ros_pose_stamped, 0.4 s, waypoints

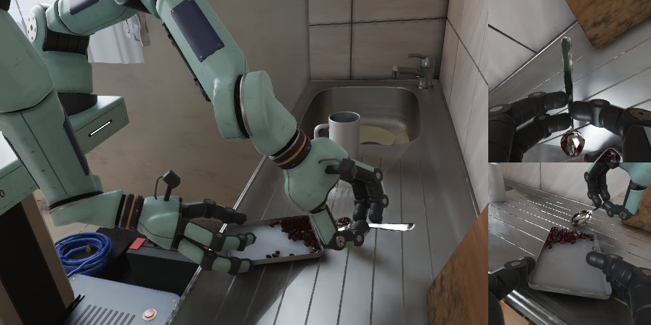R 636 -88 27, 84 36 -41, 43 -90 10, 86, tips 0 -60 176, 15 32 176, -15 65 178. L 851 -73 67, 57 22 -79, -31 -84 -45, 0, tips 0 11 159, 15 -11 161, -15 -8 160. Camera 865 -605 469, -32 82 -47, 94 31 -11
right_pose: {position: {x: 0.6362, y: -0.0879, z: 0.0269}, orientation: {x: -0.813, y: -0.214, z: -0.536, w: 0.081}}
right_gripper: {position: 0.0859}
right_thumb: {thumb_x: 0.0000, thumb_y: -0.0599, thumb_z: 0.1764}
right_index: {index_x: 0.0152, index_y: 0.0319, index_z: 0.1758}
right_middle: {middle_x: -0.0152, middle_y: 0.0652, middle_z: 0.1776}
left_pose: {position: {x: 0.8512, y: -0.0727, z: 0.0666}, orientation: {x: -0.921, y: 0.219, z: -0.267, w: 0.182}}
left_gripper: {position: 0.0000}
left_thumb: {thumb_x: 0.0000, thumb_y: 0.0113, thumb_z: 0.1586}
left_index: {index_x: 0.0152, index_y: -0.0107, index_z: 0.1609}
left_middle: {middle_x: -0.0152, middle_y: -0.0085, middle_z: 0.1601}

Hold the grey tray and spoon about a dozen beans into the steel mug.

right_pose: {position: {x: 0.6362, y: -0.0879, z: 0.0270}, orientation: {x: -0.813, y: -0.214, z: -0.536, w: 0.081}}
right_gripper: {position: 0.0709}
right_thumb: {thumb_x: 0.0000, thumb_y: -0.0360, thumb_z: 0.1752}
right_index: {index_x: 0.0152, index_y: 0.0320, index_z: 0.1757}
right_middle: {middle_x: -0.0152, middle_y: 0.0292, middle_z: 0.1746}
left_pose: {position: {x: 0.8491, y: -0.0738, z: 0.0625}, orientation: {x: -0.915, y: 0.217, z: -0.281, w: 0.192}}
left_thumb: {thumb_x: 0.0000, thumb_y: 0.0086, thumb_z: 0.1557}
left_index: {index_x: 0.0152, index_y: -0.0100, index_z: 0.1609}
left_middle: {middle_x: -0.0152, middle_y: -0.0044, middle_z: 0.1577}
